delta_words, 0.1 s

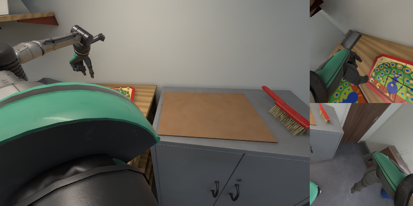R 397 154 -206, 0 100 -1, 87 0 50, 96, tips 15 -12 123, 21 106 124, 4 106 125, -13 107 122, -28 104 102. L -378 278 660, 0 100 0, 83 0 -55, 34, tips 15 -13 124, 15 -80 125, 7 -43 74, -10 -40 66, -22 -39 59. Base. Head 60 35. Camera 1359, -4 60 80, 100 7 0

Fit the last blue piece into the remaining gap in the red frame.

done
